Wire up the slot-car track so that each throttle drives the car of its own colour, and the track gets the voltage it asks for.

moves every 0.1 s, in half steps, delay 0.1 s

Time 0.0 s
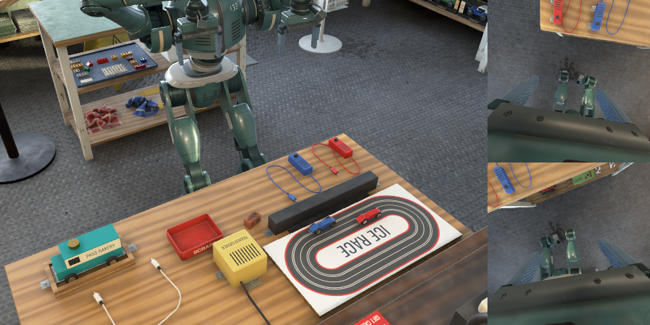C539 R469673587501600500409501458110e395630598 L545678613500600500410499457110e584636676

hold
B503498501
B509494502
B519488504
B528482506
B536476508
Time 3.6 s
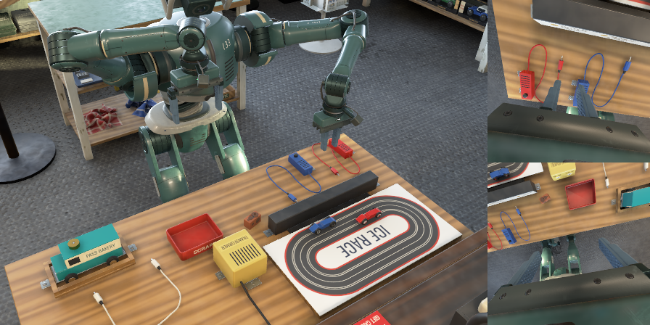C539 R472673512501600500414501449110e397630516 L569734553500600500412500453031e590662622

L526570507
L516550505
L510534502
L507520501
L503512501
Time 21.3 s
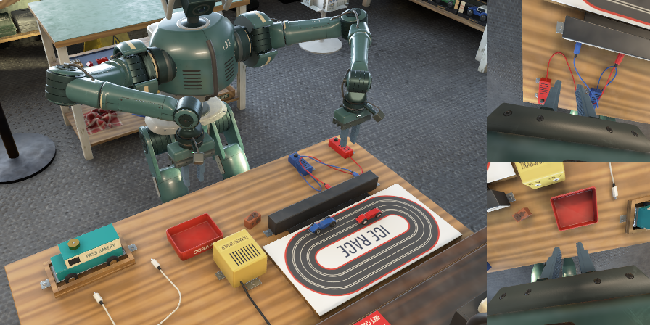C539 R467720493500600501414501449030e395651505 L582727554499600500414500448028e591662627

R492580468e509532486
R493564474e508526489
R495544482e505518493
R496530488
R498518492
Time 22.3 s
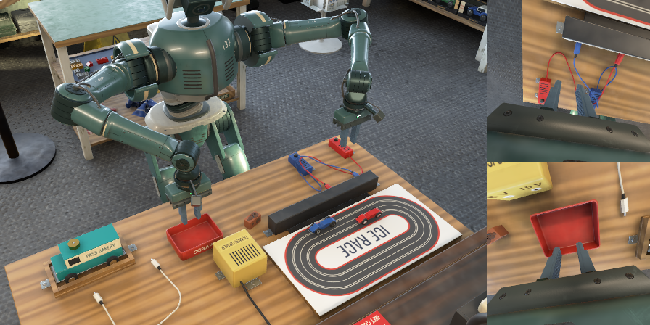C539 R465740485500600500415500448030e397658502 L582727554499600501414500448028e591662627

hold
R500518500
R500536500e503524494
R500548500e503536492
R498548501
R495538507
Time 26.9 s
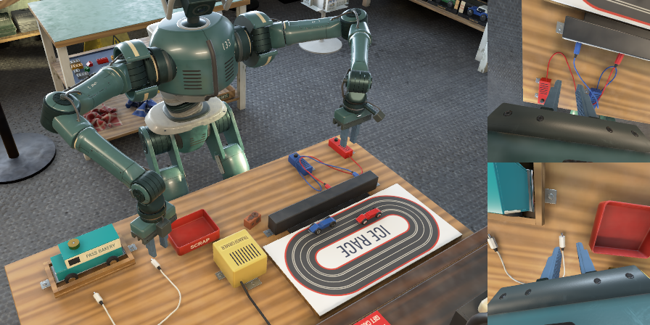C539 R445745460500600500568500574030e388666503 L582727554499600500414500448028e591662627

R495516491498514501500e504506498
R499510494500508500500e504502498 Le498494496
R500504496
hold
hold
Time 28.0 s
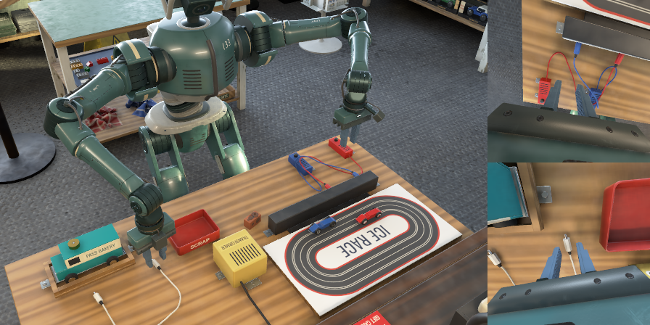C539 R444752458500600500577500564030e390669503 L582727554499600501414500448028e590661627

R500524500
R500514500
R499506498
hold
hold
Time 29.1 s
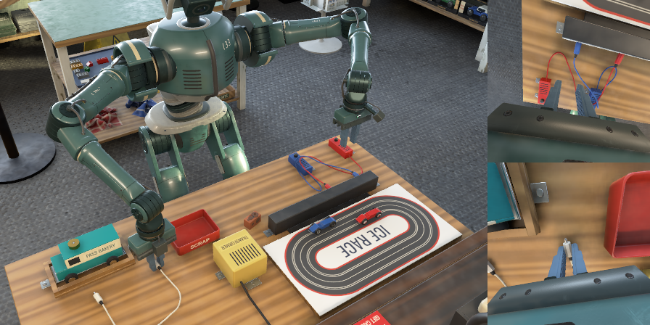C539 R444755458500600500577500563012e391671502 L582727554499600501414500448028e590661627

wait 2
R500480500
R500454500
R501426502
R502410504500498500500
R505414504500488500500
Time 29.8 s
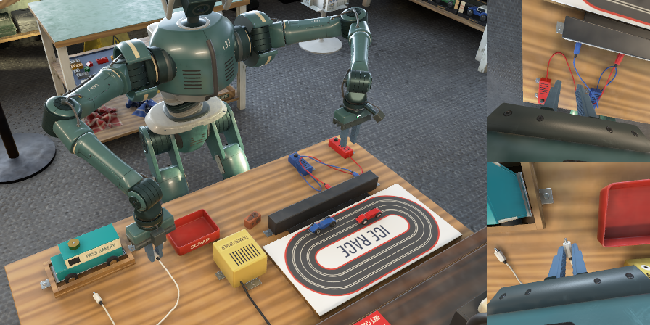C539 R444741458500600499577500564012e387666504 L582727554499600501414500448028e590661627

R511432508502474499500
R519458510502458499500e507480501
R525478514501442502500
R530488518501432502500
R531494520500430500500
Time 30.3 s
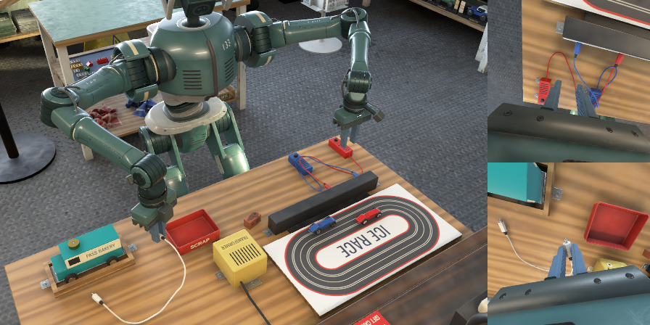C539 R449730461500600500542500591012e389662504 L582727554499600501414500448028e590661627

R531496520500428500500
R533496519502428499500
R531498520502428499500
R529500521500428500500e513496495
R530502523500426500500e518492495
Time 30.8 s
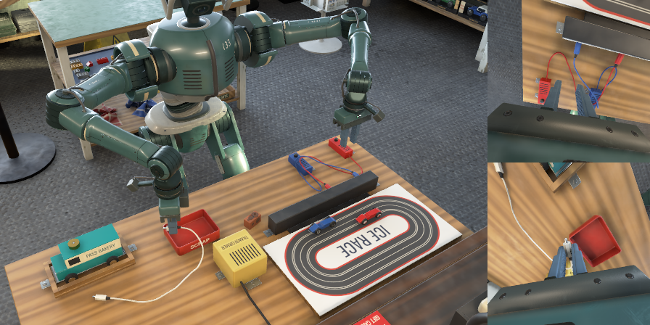C539 R458729467500600500476500597012e392662503 L582727554499600501414500448028e590661627

R530504523502426499500
R528508524502428499500
R528510524500428500500
R526512525500428500500
R526514525500426500500
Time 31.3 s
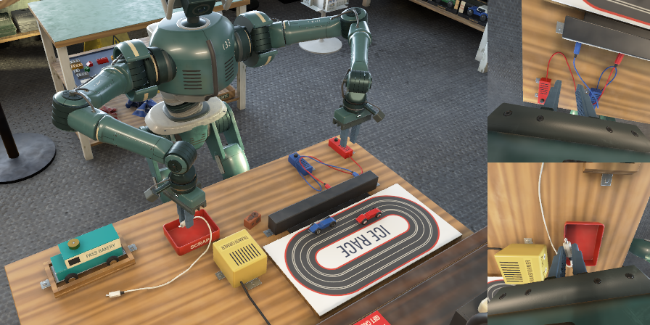C539 R465731474499600500419500559012e397663501 L582727554499600501414500448028e590661627

R527516526502426499500
R526514525502428499500e520502494
R526514525500428500500e518500495
R527514526500428500500e518504495
R526516525500428500500e518506495
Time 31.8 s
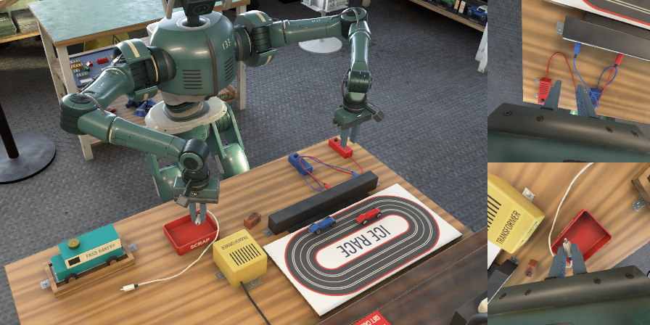C539 R473735481500600500400500493012e402664500 L582727554499600500414500448028e590661627

R525516523500432500500
R525520509500446500500
R525526496502460499500
R522526486502476499500
R518524482500488500500
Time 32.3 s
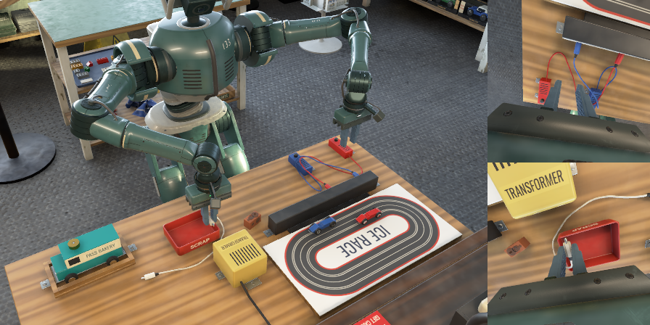C539 R479741483500600500413500450012e408667498 L582727554499600501414500448028e590661627

R511516483
R506512490
R503508494
R503504494
hold
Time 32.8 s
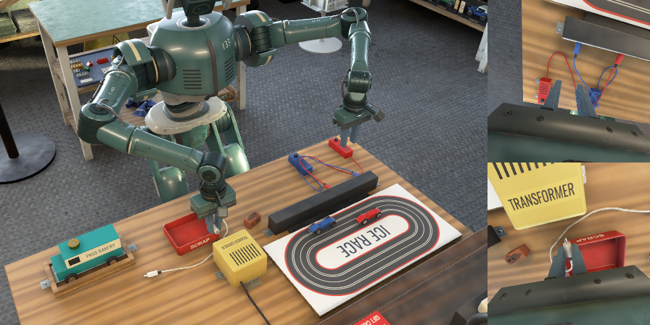C539 R481745480500600500414500448012e411669498 L582727554499600501414500448028e590661627

hold
hold
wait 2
R500502491
R501504484
R500504482
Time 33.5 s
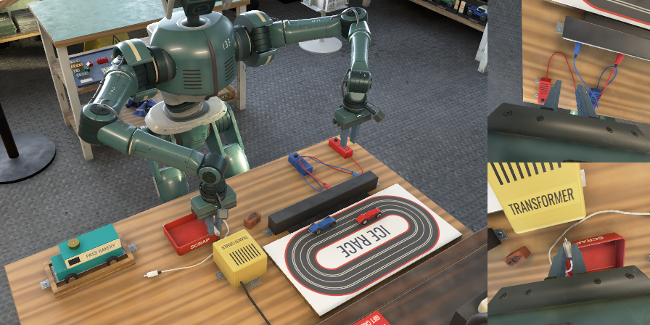C539 R481745478500600500414500449012e412670498 L582727554499600501414500448028e590661627

R500502482500498500500
R501502481
R502504483
R500506487
R500508491
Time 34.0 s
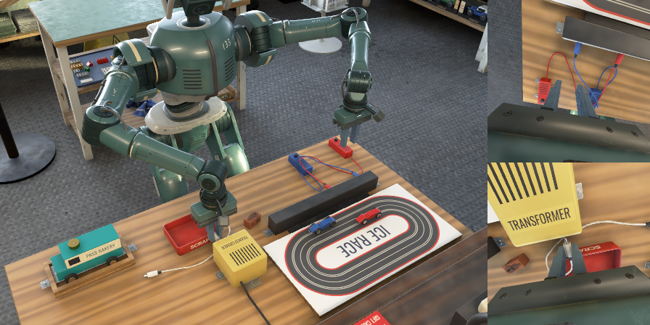C539 R482746473500600500415500448012e413671498 L582727554499600501414500448028e590661627

R500510496
R501512497
R502510499
R500506500
hold
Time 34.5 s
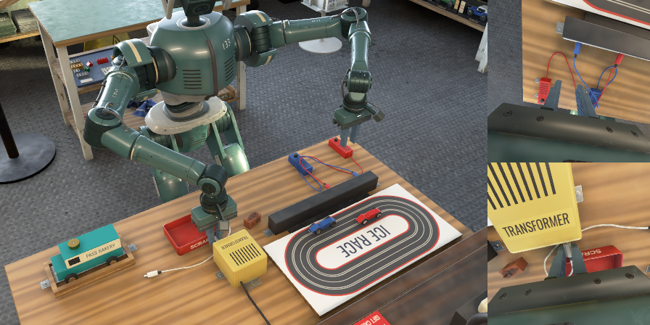C539 R482748473500600500415500448012e414672498 L582727554499600500414500448028e590661627

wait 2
R503504496
R505504493
R504502491
R504500491
R504500491
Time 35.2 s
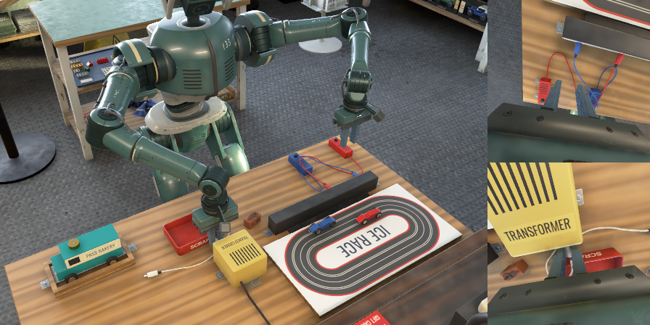C539 R483748471499600500415500448012e416673498 L582727554499600501414500448028e590661627

R506500490
R507500487
R508500485
R510500484
R510500481
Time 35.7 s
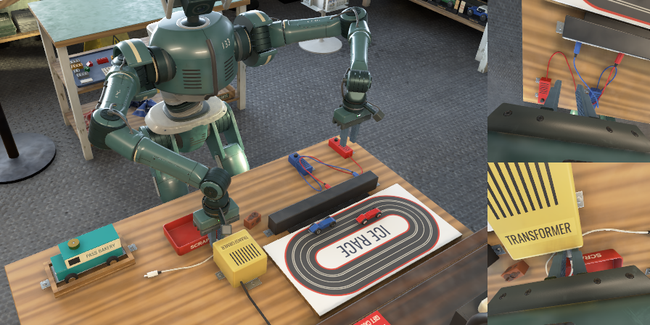C539 R483749471498600502415500448012e417673498 L581727554499600500414500448028e590661627

R510500481
hold
hold
R503500494
R501500497
R500500500
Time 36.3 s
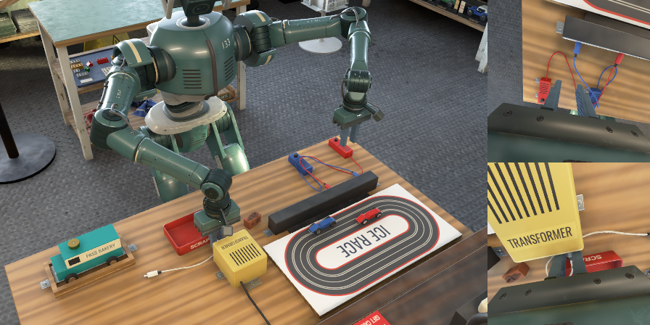C539 R484749470499600501415500448012e417673498 L582727554499600500414500448028e590661627

R499500503
hold
hold
R499500503500500500516
hold
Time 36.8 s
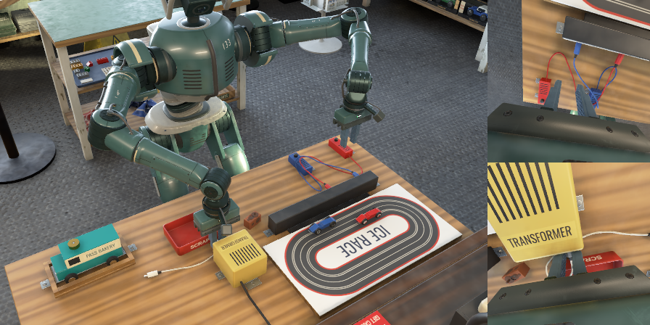C539 R484749470500600500415500448012e416673498 L582727554499600501414500448028e590661627

hold
hold
hold
hold
R497482504
R492464506
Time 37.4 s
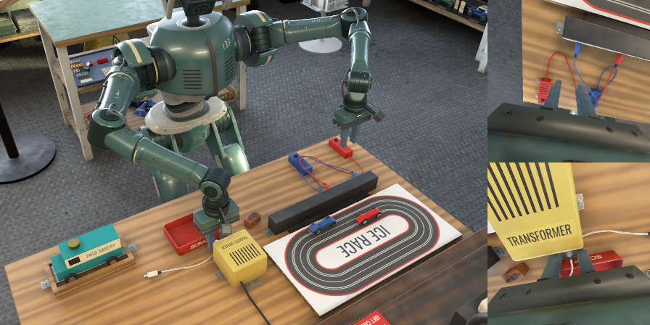C539 R483748470500600500415500448028e416672498 L582727554499600501414500448028e590661627

R479460502500506500500e477472503
R464466492502514499500
R451478480502526499500
R445488472500540500500
R448496473500554500500
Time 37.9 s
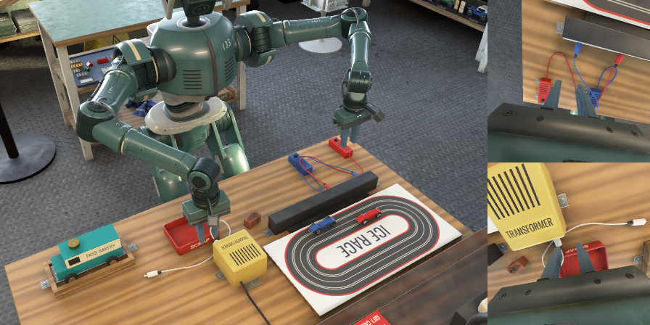C539 R474740468500600500408500461028e407668499 L582727554499600501414500448028e590661627

R454498477500564500500
R458500479500568500500
R459502478500570500500
R462502479501570502500
R462502479501568502500e483492507
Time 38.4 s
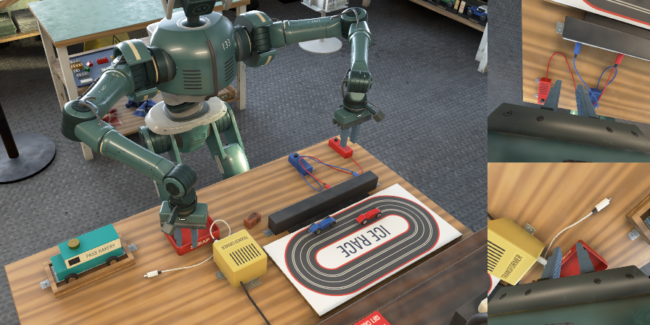C539 R462740461501600500402501522028e399668500 L582727554499600500414500448028e590661627

R461502482498568501500
R461502482498570501500
R460504480500570500500
R459510478500566500500
R459520478500558500500
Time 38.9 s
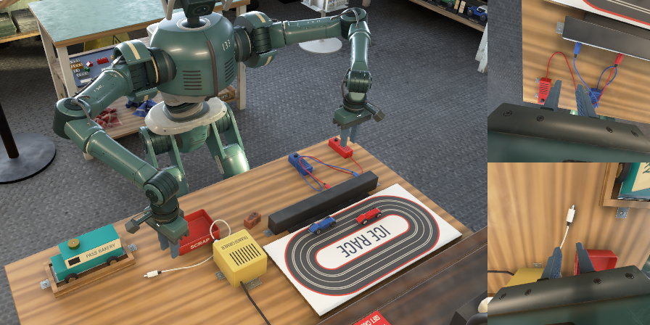C539 R452740455500600500436500577028e394668501 L582727554499600500414500448028e590661627

R462528479500546500500
R471528484500530500500
R481524490498518501500
R488516495498510501500
R492510497500504500500
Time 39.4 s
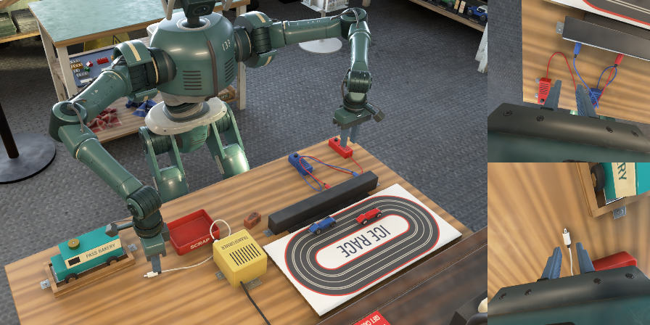C539 R444747451500600500464500593028e392671502 L582727554499600501414500448028e590661627

hold
hold
hold
hold
hold
R501518497500502500500
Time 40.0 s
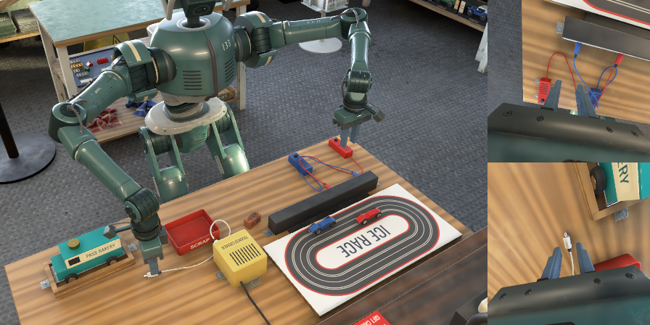C539 R443748451500600500465500594028e392671502 L582727554499600501414500448028e590661627

R500536496
R499538498500502500500
R500526500
R500512500
R500504500
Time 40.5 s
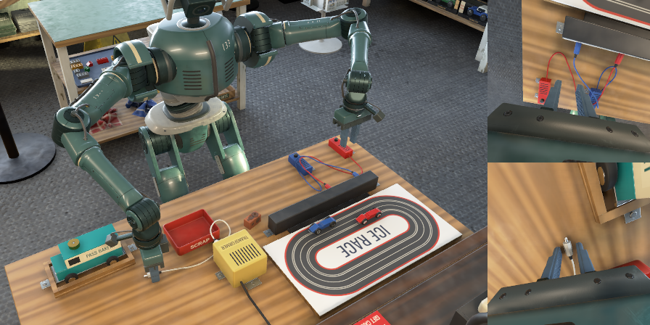C539 R443755450500600500467500594028e393674501 L582727554499600501414500448028e590661627

hold
R500500500500500500472
hold
hold
hold
hold
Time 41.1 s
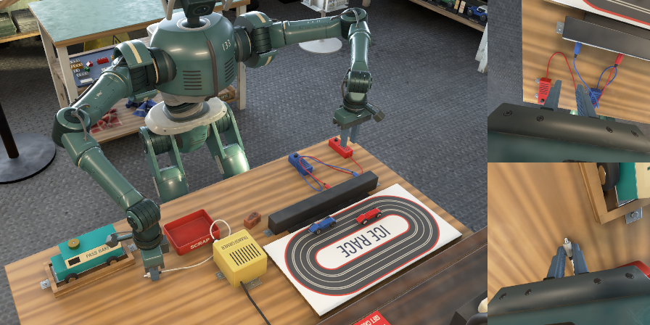C539 R443755450500600500467500594013e393675501 L582727554499600501414500448028e590661627

hold
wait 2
R500480500
R500454500
R500426500e491464505
R501408502
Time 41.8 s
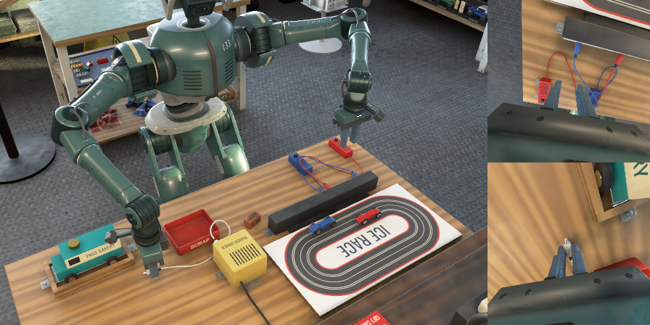C539 R443749450500600500467500594012e392670502 L582727554499600501414500448028e590661627

R502402508500496500500
R504408521501490502500
R511432539501482502500
R519458558500474500500
R529476577500466500500
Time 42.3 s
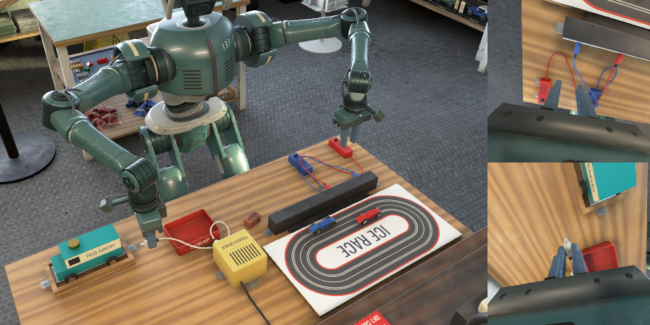C539 R445726457500600500457500590012e386663505 L582727554499600501414500448028e590661627

R539484592502458499500
R545488599503454501500e494486505
R548488597501454502500e507482501
R555492593500452500500e518486495
R562496589502452499500e528488490
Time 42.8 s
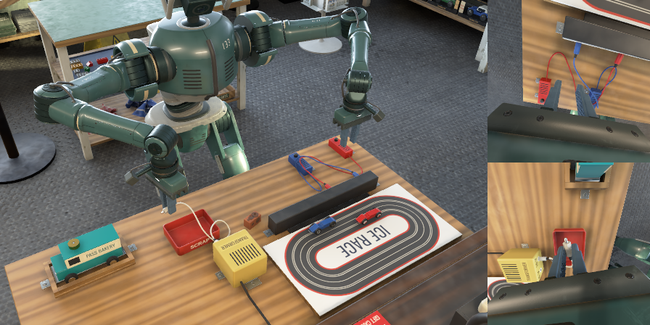C539 R456722482500600499425500566012e386659506 L582727554499600501414500448028e590661627

R572500582502452499500e550486483
R579504574502452499500e569484480
R586508566503452501500e581490478
R591510558502454499500e591496480
R595516552500454500500e595500484
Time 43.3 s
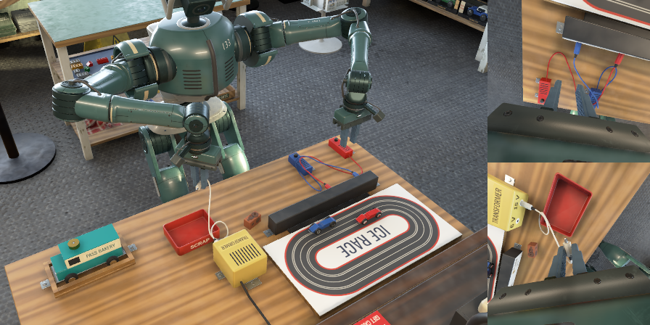C539 R477723503499600500403499526012e405656501 L582727554499600501414500448028e590661627

R596520545500454500500e601504490 L500500500
R597526539502456499500e602510496
R599530534501456497500
R598538528499456498500
R599544521500458500500
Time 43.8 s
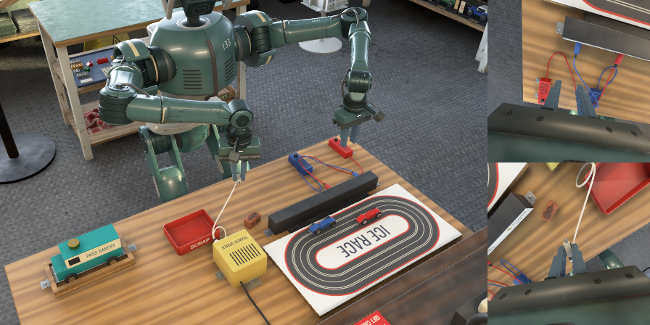C539 R503730515500600500401500483012e434660501 L582727554499600501414500448028e590661627

R598548514500460500500
R593550510499462498500
R575548497501470497500
R557544484499480498500
R536534479499490498500
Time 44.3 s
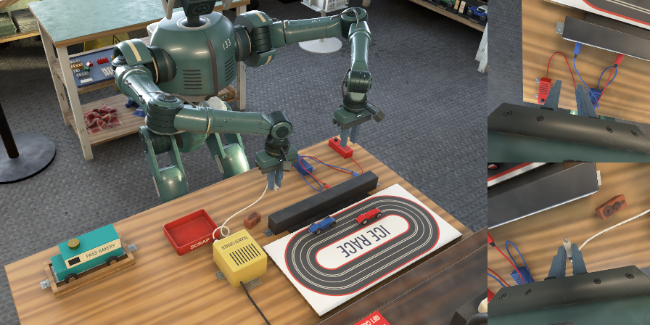C539 R527743518500600500413500451012e455671508 L582727554499600501414500448028e590661627

R521526480500496500500
R511518483500498500500
R507512487
R504506491
R502504495
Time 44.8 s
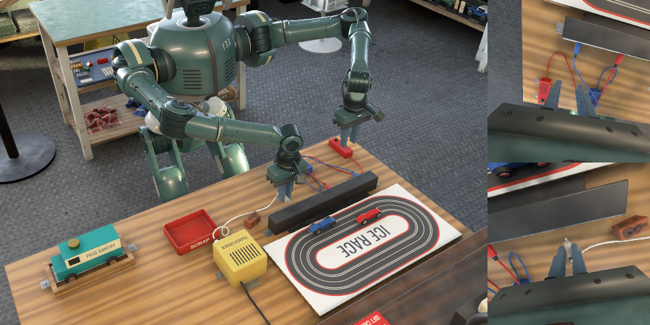C539 R532748514500600500415500448012e459675510 L582727554499600501414500448028e590661627

R501502497
hold
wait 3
R499500498
R499500494
R497500490
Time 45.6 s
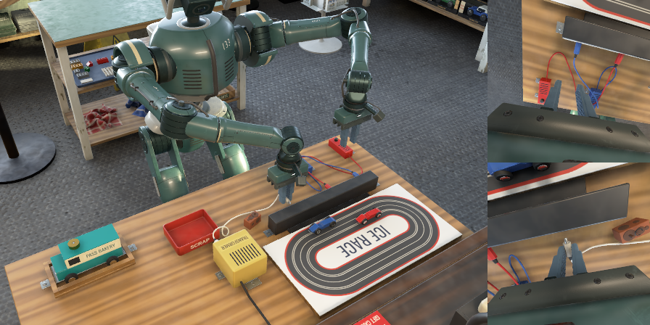C539 R532749513500600500415500448012e459675510 L582727554499600501414500448028e590661627

R497500490
R497500490
R497500490
R500498491
R504498491
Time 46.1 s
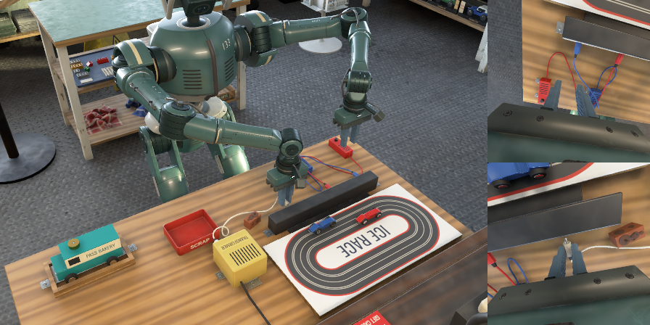C539 R531749510500600500415500448012e458675510 L582727554499600501414500448028e590661627

R504500491
R504500491
R505500493
R506500490
R506500490
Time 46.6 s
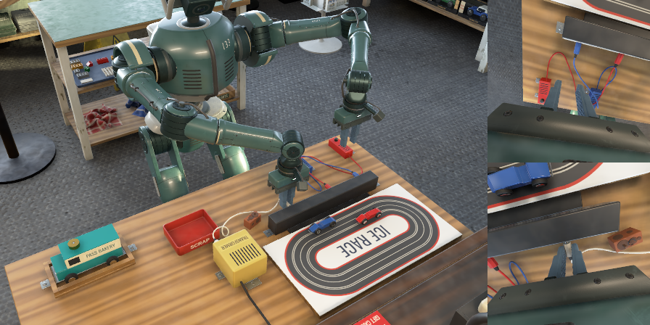C539 R532748508499600500415500448012e459676511 L582727554499600500414500448028e590661627

R507500487
R509500486
R510500484
R509500486
hold
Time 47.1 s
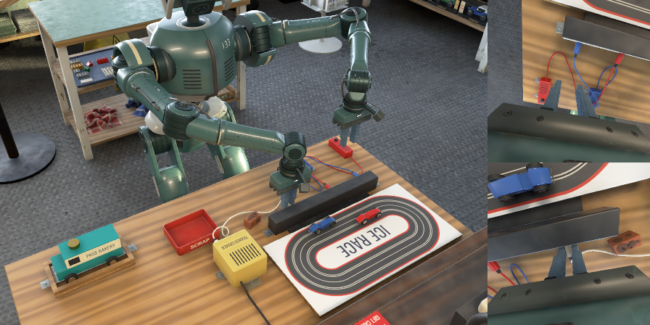C539 R533748507499600501415499448012e461677511 L581727554499600500414500448028e590661627

hold
R505500493498500496500
R502500499
R501500502
R499500503
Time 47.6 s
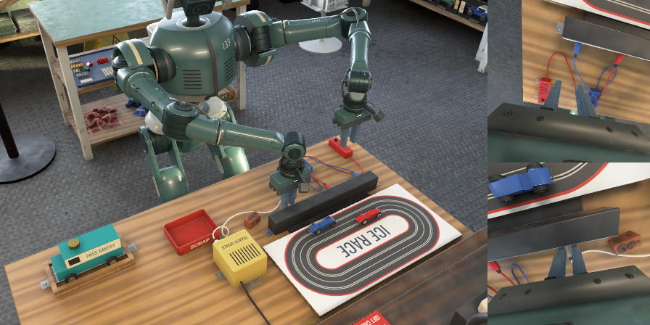C539 R533748507500600500415500448012e460676511 L582727554499600501414500448028e591661627

hold
hold
R499500503500500500516
hold
hold
hold
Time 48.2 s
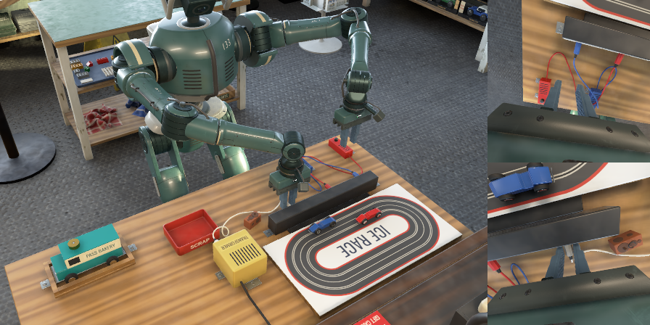C539 R533748507500600500415500448027e459676511 L582727554499600501414500448028e590661627

hold
hold
R497482504
R494464510
R486446525
R479436538
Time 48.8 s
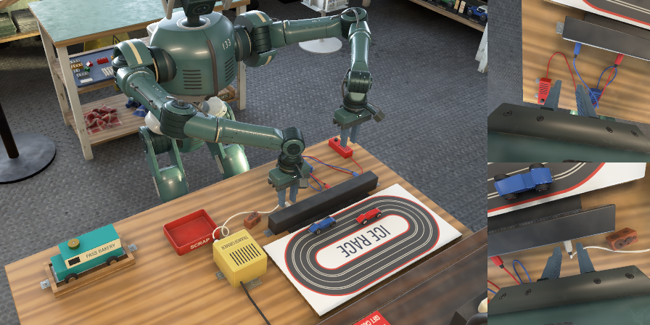C539 R532743509500600500414500448028e457672509 L582727554499600501414500448028e590661627

R473434543e473446492
R474440545e477454494
R480456535e482472496
R487472523e490482498
R494488510
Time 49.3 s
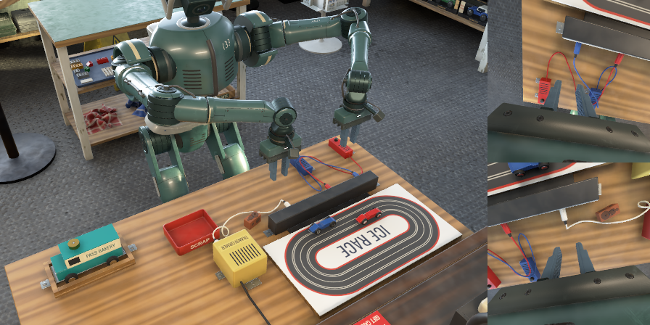C539 R526728519501600500415500448028e451661507 L582727554499600501414500448028e590661627

hold
hold
hold
hold
hold
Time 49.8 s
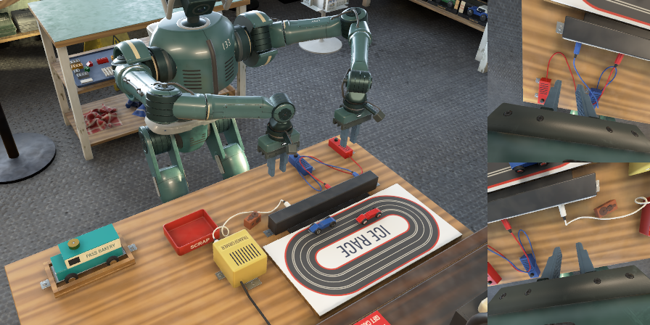C539 R525727520500600500414500448028e451661507 L582727554499600501414500448028e590661627

hold
hold
hold
hold
hold
